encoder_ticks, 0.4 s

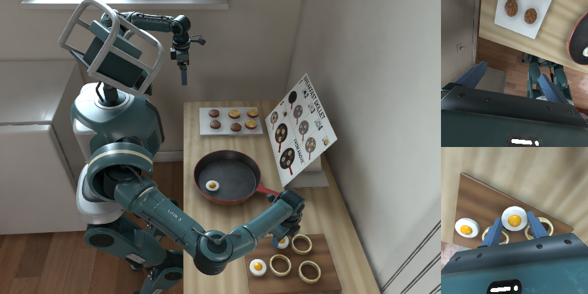R joints 76 49 -87 83 -98 80 -90, 521 -298 48, 1 1 -100, 82 57 1, 53. L joints 38 109 -16 131 117 -98 34, 262 373 282, 0 0 -100, 0 -100 0, 110. Torso joints 380. Base. Camera 190 -853 1068, 14 70 -70, 99 -16 3
2916,2604,1053,2987,936,2963,1019,53,2483,3283,1872,3538,3379,936,2438,110,380,0,0,2048

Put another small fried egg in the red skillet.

2958,2617,1073,3012,957,3016,1026,51,2483,3283,1872,3538,3379,936,2438,110,380,0,0,2048
